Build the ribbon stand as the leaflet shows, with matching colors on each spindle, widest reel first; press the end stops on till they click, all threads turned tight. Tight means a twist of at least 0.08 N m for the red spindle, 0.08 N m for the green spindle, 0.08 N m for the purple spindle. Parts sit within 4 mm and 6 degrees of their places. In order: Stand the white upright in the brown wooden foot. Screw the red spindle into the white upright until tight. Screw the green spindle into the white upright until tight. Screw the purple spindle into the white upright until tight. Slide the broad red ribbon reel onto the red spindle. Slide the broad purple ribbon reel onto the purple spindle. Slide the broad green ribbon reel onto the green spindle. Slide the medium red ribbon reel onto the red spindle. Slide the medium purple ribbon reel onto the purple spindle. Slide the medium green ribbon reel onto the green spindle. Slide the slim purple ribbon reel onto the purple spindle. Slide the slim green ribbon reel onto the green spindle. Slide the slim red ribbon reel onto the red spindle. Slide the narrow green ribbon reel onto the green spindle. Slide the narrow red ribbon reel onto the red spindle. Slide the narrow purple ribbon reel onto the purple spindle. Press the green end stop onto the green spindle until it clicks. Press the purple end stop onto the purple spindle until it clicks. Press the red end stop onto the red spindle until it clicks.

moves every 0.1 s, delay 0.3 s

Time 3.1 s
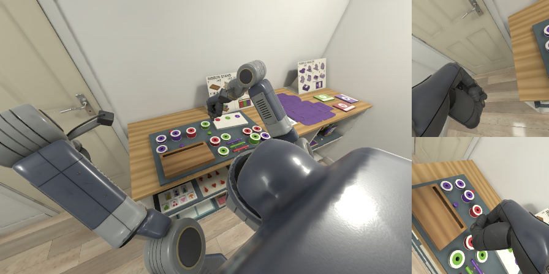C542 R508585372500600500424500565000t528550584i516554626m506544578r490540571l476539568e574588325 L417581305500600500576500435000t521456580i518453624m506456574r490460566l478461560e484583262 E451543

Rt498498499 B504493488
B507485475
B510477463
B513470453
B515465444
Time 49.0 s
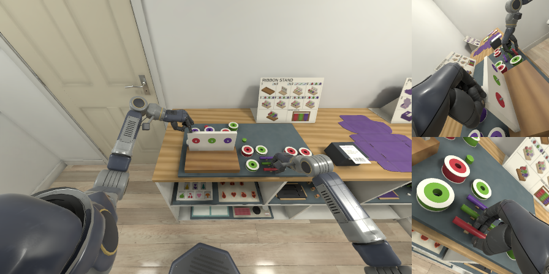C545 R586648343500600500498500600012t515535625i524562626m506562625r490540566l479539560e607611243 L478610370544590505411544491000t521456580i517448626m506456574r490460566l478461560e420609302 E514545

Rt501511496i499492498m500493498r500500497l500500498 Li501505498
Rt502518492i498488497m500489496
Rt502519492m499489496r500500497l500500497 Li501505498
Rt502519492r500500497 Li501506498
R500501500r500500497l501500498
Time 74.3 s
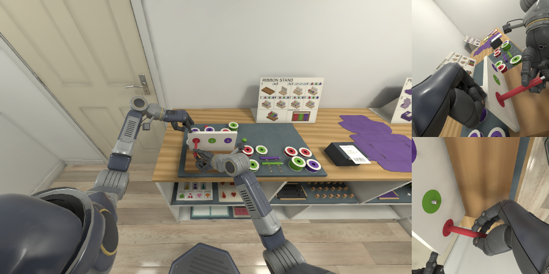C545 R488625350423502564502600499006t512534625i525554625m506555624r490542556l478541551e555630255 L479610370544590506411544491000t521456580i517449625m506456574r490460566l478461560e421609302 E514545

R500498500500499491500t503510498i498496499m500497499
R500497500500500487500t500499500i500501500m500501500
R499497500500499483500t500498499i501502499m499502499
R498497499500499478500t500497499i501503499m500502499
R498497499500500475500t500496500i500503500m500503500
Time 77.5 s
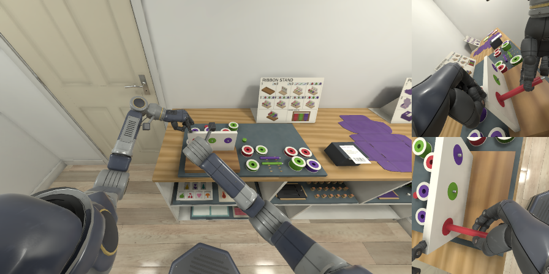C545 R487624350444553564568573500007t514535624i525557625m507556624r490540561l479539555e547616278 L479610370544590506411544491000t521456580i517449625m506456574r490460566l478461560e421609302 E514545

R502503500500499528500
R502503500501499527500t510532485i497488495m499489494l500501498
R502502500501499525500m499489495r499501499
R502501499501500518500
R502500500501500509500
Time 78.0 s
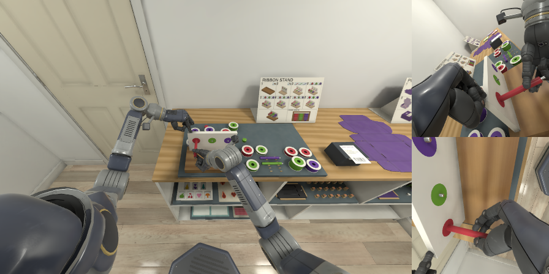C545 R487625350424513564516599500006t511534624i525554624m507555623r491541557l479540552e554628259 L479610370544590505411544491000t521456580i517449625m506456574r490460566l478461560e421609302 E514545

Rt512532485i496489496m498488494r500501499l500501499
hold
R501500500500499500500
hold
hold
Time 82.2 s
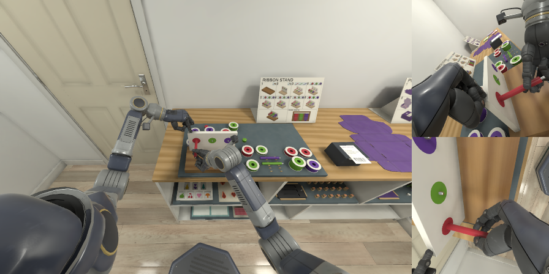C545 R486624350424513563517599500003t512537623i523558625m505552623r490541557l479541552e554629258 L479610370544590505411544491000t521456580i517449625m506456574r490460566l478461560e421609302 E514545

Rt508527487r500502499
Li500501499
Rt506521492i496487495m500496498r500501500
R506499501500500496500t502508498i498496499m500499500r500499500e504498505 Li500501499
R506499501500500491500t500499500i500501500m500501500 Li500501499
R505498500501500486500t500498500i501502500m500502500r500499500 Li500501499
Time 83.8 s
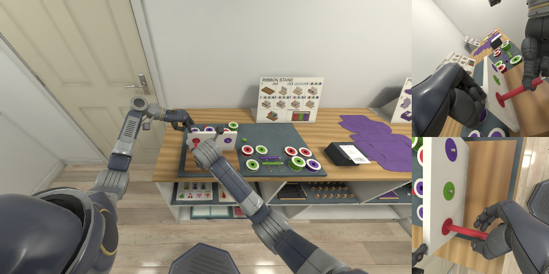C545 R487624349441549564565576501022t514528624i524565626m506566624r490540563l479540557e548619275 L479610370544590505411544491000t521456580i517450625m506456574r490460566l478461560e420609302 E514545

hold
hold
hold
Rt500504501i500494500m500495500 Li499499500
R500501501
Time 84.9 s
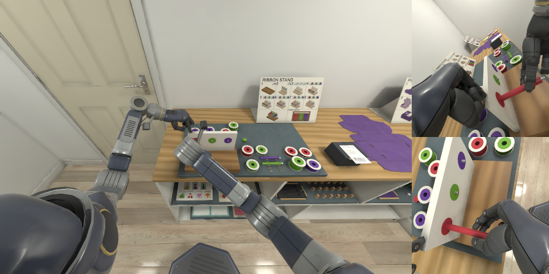C545 R487623349454562564581559501010t514533625i524559626m507558626r490540566l479539559e544613281 L479610370544590505411544491000t521456580i517449625m506456574r490460566l478461560e420609302 E514545

R501500502500500507500t505532485i497482492m499485492
R502501501500500514500r500500497l501500497
R503502501500500521500r500500497l501501498
R503502501501500525500i494484493m498487493r500500497l501501498
R503503501501500528500m498488494r500500497l500500498
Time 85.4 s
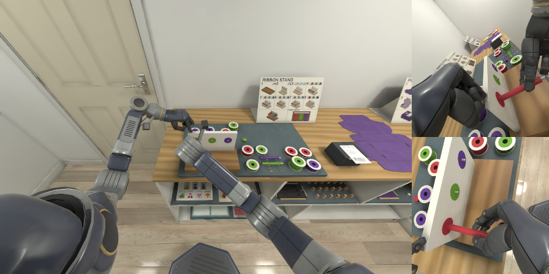C545 R487624349452560563578562500006t514536624i525558626m507556625r490540563l478539557e545614280 L479610371544590506411544491000t521456580i517449625m506456574r490460566l478461560e421608302 E514545

R503503501500499530500t507532485r500500497l500500498e517520470
R503503500500499529500
R503503500501500528500t509532485r500501498l500501498
R503503500501500526500 Li500500499
R505502500500500523500
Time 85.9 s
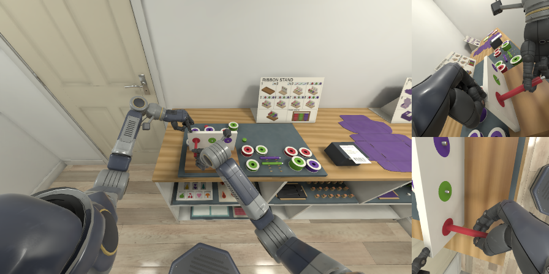C545 R487624350428528563536593500005t512536624i522557625m507554624r490540559l479540553e553626264 L479610370544590505411544491000t521456580i517449625m506456574r490460566l478461560e421609302 E514545

R507502501500500514500t507528486i498481492m499494496r499501499l500501499
Li500501499
hold
Rt507526488i500480491r500502499
R508502500500501499500t505520492i500483493m499496498r500501499
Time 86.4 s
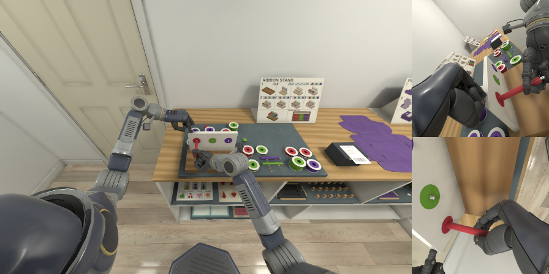C545 R486624350422500563500600500000t513539623i521558626m507550623r490541557l478541551e555630255 L479610370544590505411544491000t521456580i517448626m506456574r490460566l478461560e421609302 E514545

R508501501500501495500t501507498i499495499m500499500r500499500
R509500501500501491500t498500500i497501500m500502501 Li500502499
R508499500500501486500t499498500i499502500m501503500
R507498500500501481500t500497499i499502499m500504499 Li500502499
R505498500500501477500t500497499i499503499m500503498
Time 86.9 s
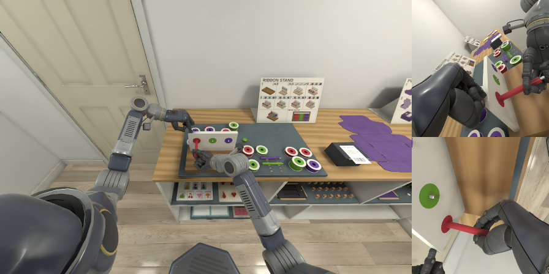C545 R486624350422502563502600500000t514539623i521559626m506550622r490542556l478542551e556630256 L479610370544590505411544491000t521456580i517448626m506456574r490460566l478461560e421609302 E514545

R503497500500501474500t502494500i501505499m500508499r500499502l500498504
R501497499499500472500t503494501i501503500m500508501r500500505l500499503e492482532
R499497498499500472500t503495501i503501500m500508501r500499504l501498506
R498497499500500474500t501498501m500503501r500500503l500500503
R497497499500500476500m500500501r500501504l500500503 Li500499500
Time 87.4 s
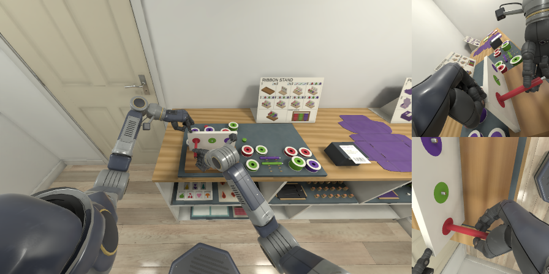C545 R487624349428529564538592501014t513532623i520564625m507559623r490541557l478541552e552625266 L479610370544590505411544491000t521456580i517450625m506456574r490460566l478461560e420609302 E514545

R498498499500500479500r500501504l500500502
R499498499500500484500r500500502
R500499500500501492500r500500502
Rr500499501l501500501 Li500499500
R501501500500500500500
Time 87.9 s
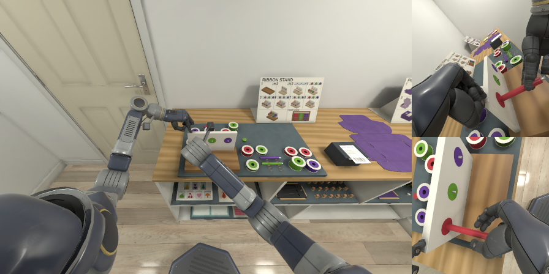C545 R487623348451560564578562501022t515528624i523565625m507565625r490541564l478540558e544614280 L479610370544590505411544491000t521456580i517450625m506456574r490460566l478461560e421609302 E514545

hold
Rl500499501
R500500500
hold
R500500499
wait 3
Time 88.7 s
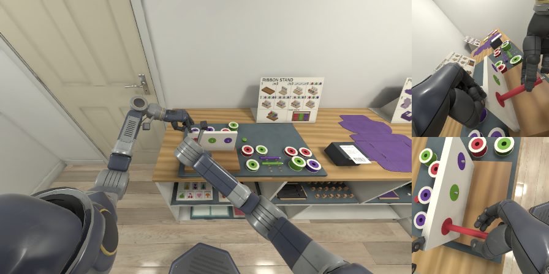C545 R487623349454562564581559501022t515528624i523565625m507565625r490540566l479539560e544614280 L479610370544590505411544491000t521456580i517449625m506456574r490460566l478461560e420609302 E514545

R500500501t500505500i500496500m500495500
hold
R501500501t500505500i500495500m500495500
R501500502t500504500i500495500m500495500
Rt500504500i500495500m500495500
R500500501t500501500i500499500m500499500
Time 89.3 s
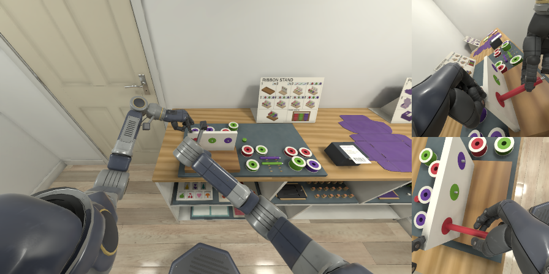C545 R487623349454562564581559501014t515532624i523562625m507561625r490540566l479539560e543614280 L479610370544590505411544491000t521456580i517449625m506456574r490460566l478461560e421609302 E514545

R500500502t501512496i499495498m499495497r500500499l500500499
R500500502500500501500t503524490i498489495m499489494r500500497l501500497
R501501501500500507500t504531485i497484493m499485492
R502502501500500514500r500500497l501501497e512509492
R503503501500500520500i497483493m498485492r500500497l501501497
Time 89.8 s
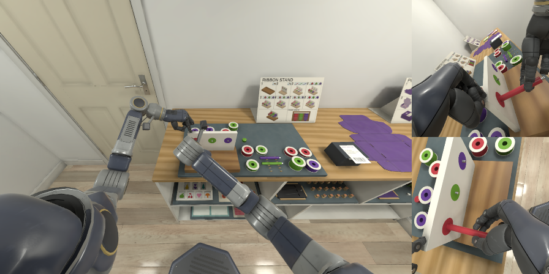C545 R487623349454562564581559501008t515535624i523559625m506558625r490540565l478539559e543613281 L479610370544590506411544491000t521456580i517449625m506456574r490460566l478461560e420609302 E514545

R504503501500499525500i498484494
R503504500500499528500t506530486m498486493r500500497l500500498
R502504500500500529500
R502504500500500529500t508532485i497487495r500501497l500500498
R501503500500499528500 Li499499500
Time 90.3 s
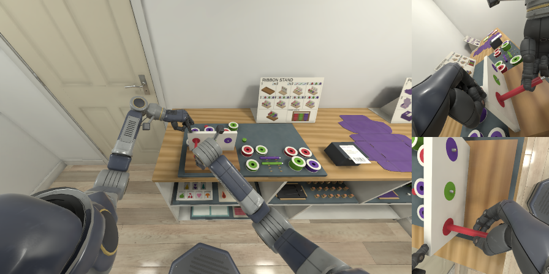C545 R487624350436543564556583500006t513536624i523557624m506556624r490540560l479540555e549620274 L479610370544590506411544491000t521456580i517449625m506456574r490460566l478461560e420609302 E514545

R502503500500499526500
R503502500500500522500t509531485i498485494m499490495r499501499l500501499
R505502500501500513500
Ri497482492m499493496r500501499l500501499
R506501501500500501500 Li500501499
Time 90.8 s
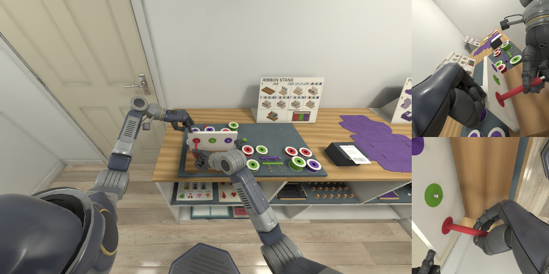C545 R487624350423506563508600499004t513537624i523558625m506553623r490541557l479540552e554629258 L479610370544590505411544491000t521456580i517448626m506456574r490460566l478461560e421609302 E514545

hold
Rt507528486m499494497r499502499l500501499
R506501501500500498500t506522491i498486495m500496498r500501500
R506500500500501495500t502508497i499495498m500498499l500500501 Li500502499
R506500500500501491500t500499500i500501500m500501500r500499500l500499501
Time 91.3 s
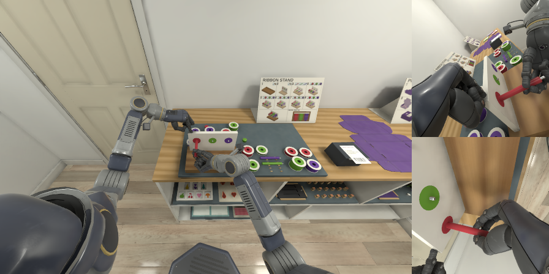C545 R487624349423500563499600500002t514539623i523559625m506552623r490542556l478541551e555630254 L479610370544590505411544491000t521456580i517448626m506456574r490460566l478461560e421609302 E514545

R506499500500500486500t500498500i500502500m500502500r500499500
R505498500500500481500t500497500i500503500m500503500
R503498499500500476500t501497500i500503500m500503499e498488526
R501497499500500473500t501494500i500505500m500507499r500500503l500500502
R500497499500500472500t502494501i500501500m501508500r500499504l501500503
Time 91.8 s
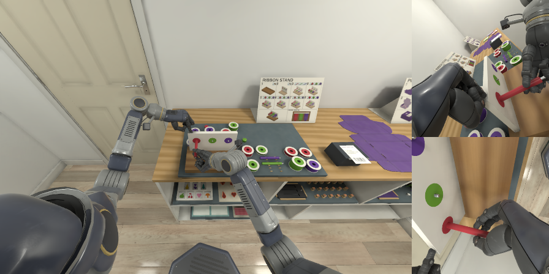C545 R487624349424515563519598500010t513535624i523562626m506557625r490542556l478541552e554628260 L479610370544590505411544491000t521456580i517450625m506456574r490460566l478461560e421609302 E514545

R499497499500500473500t501496501m501507501r500499507l501499503
R498497499500500474500t501499500m500502501l501498504
R497497499500500475500r500500504 Li500499500
R498498499500500479500l501499503
R499498500500501485500r500500502l500500502
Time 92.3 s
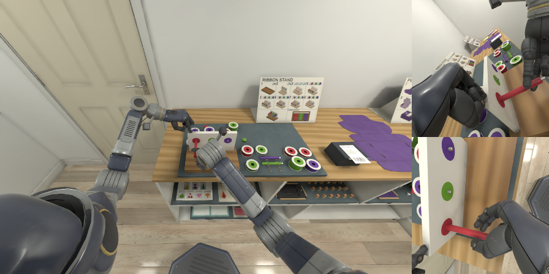C545 R487624349441549564564576501022t515528624i523565626m506566625r490540563l478540556e548619275 L479610370544590505411544491000t521456580i517450625m506456574r490460566l478461560e420609302 E514545

R500499500500501492500
Rl500500501
hold
hold
Rt500504500i500494500m500495500
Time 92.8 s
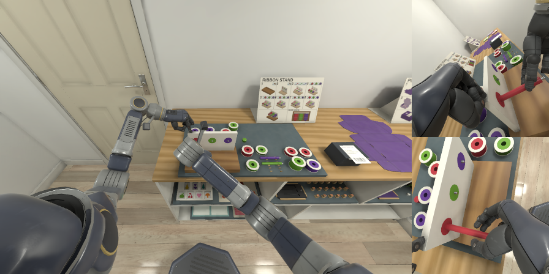C545 R487623348455562564581559501021t515529624i523564626m506565625r490541566l478539559e544614280 L479610370544590505411544491000t521456580i517449625m506456574r490460566l478461560e421609302 E514545

R500500501
R500500502i500494499m500495500
Rt500503500i500496499m500495500
R501500501t500503500i500499499m500495500
R500500502t500503500m500495500
R500500502t501510497i499494498m500496497r500500499l500501499 Li499500499
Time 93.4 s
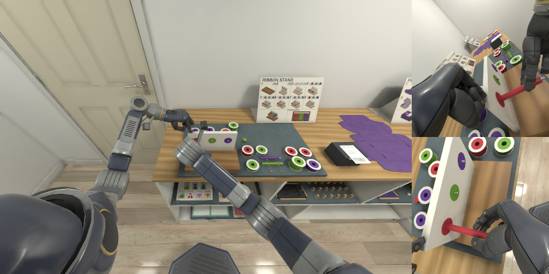C545 R487623349455562564581559501011t515533624i524559625m506559625r490541566l479539559e543614280 L479610370544590505411544491000t521456580i517449625m506456574r490460566l478461560e420609302 E514545

R500500501500500501500t502520492i498489496m500491494r500500497l501501498
R501500501500500507500t503521491i498488496m499491494l501500497e507503498
R503501501500500514500t503520492i498488496m499490495r500500497l501500497
R504502500500499520500r500500497
R503503500500499525500t504522491i498488496m500490495l500500498
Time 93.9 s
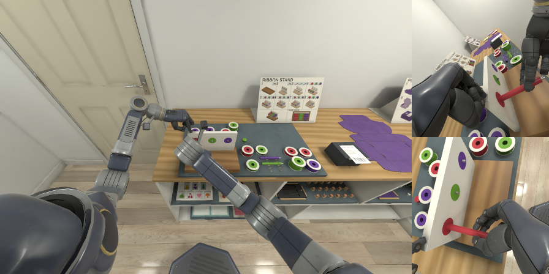C545 R487624349452560564578562500007t515536623i524558625m506557625r490541564l479539557e545614280 L479610370544590506411544491000t521456580i517449625m506456574r490460566l478461560e421609302 E514545

R503504500500500528500t504521492i498490497m500491496r500500497l500500498
R502503500500500529500l500500498
R502503500500499529500r500500497l500501498
R501504500500499528500t506524490m499490495l500501498
R500504500500500526500m499489495r499501498 Li499499500
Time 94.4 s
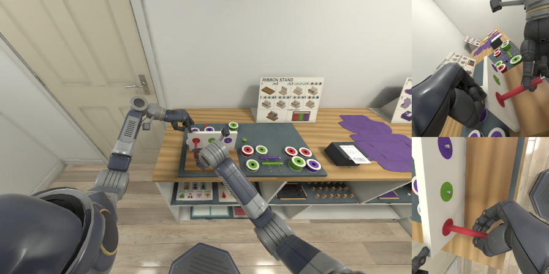C545 R487624349432536564546589500007t513534624i524556624m506556624r491540560l479539554e551622270 L479610370544590506411544491000t521456580i517449625m506456574r490460566l478461560e420609302 E514545

R499503500500500522500t507527488i498490496m499487493l500501499
R499502501500499513500t508530486i497489495m499485492
R498501501m500484491r500501499l500501499
Rt506530486i497489496m501482491
Rt504528487r500502499
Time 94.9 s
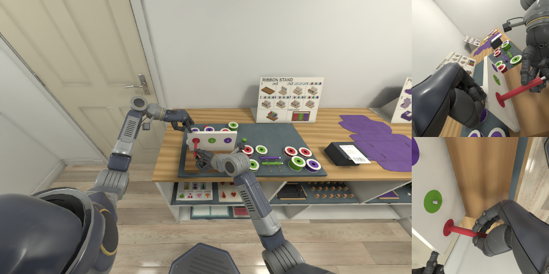C545 R488624350423501564502600500005t514536623i524554624m505558625r490541557l478541551e554630255 L479610371544590506411544491000t521456580i517450625m506456574r490460566l478461560e420609302 E514545

Rt502522491i499492497m500486493 Li499498500
R495500499500499496500t499503499i500498499m506494497r500499500
R495499498500499491500t498495501i500502500m505500500
R495499499499499485500t497493501i500503500m501502499
R495498499499499480500t497493501i500504500m501503499e499490524
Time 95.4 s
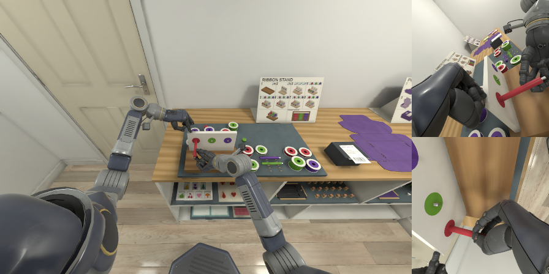C545 R488624350423500564500600500000t519541622i523552624m503558626r490543556l478542551e554631254 L479610371544590506411544491000t521456580i517450625m506456574r490460566l478461560e420609302 E514545

R495498499500499476500t497493501i500505500m501504499
R496498499500500473500t497493501i500508501m501505500r500499502l501498502 Li499497500
R497497499499500472500t497494501i501508501m500503500r500499506l501498505
R498497499500500472500t498498501r500499505l500499504
R499497499500501473500i501502500l500499503
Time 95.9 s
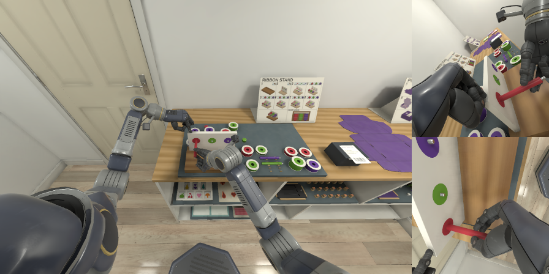C545 R487624349428529563538592501016t517531623i523560624m507564625r490541557l478541551e553625266 L479610370544590505411544491000t521456580i517449625m506456574r490460566l478461560e420609302 E514545

R499497499500501476500t500501500r500500502l500500503
R499497500500500480500i500499500r500500502 Li500499500
R500498500500500484500r500500502l500500503e491486515
R500499499500500491500r500500502
R501500500r500500502 Li500500499
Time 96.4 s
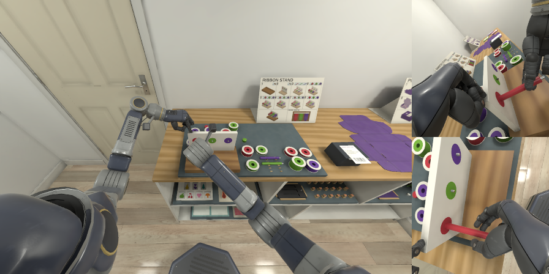C545 R487624348447556564574568501021t515529624i524565625m506565625r490540562l478539557e546617277 L479610370544590505411544491000t521456580i517448626m506456574r490460566l478461560e421609302 E514545

Rr500500502
hold
hold
hold
Rt500504500i500496500m500495500
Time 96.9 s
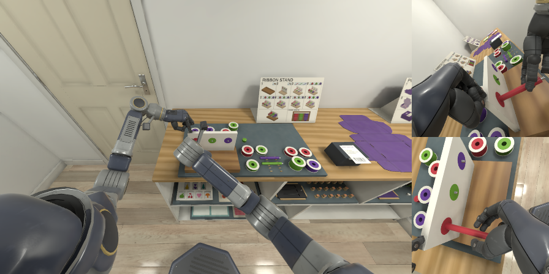C545 R487623348454562564581559501021t515529624i524565625m506565625r490540566l478539559e544614281 L479610370544590505411544491000t521456580i517449625m506456574r490460566l478461560e420609302 E514545

R501500501
Rt500504500i500495500m500495500
R501500502t500504500i500495500m500495500
Ri500495500m500495500
R500500501t500499500i499500500m500495500
R500500502t501511496i499495498m499495497r500500499
R500500502500500501500t503523491i498489495m499491494r500500497l501500498
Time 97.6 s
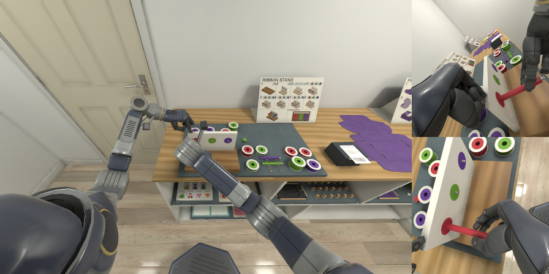C545 R487624349454562564581559501010t515533624i524559626m506558626r490540566l478539559e544613281 L479610370544590505411544491000t521456580i517449625m506456574r490460566l478461560e420609302 E514545

R501501501500500507500t504532486i497484494m499487492
R502501501500500514500t504530487i497485494r500500497l501501497
R503502500500500520500i497484494m499487493r500500497
R503503500500500525500r500500497l500500498
R503504500500500528500t505523491i498489496m499490496r500500497l500500498 Li500500499
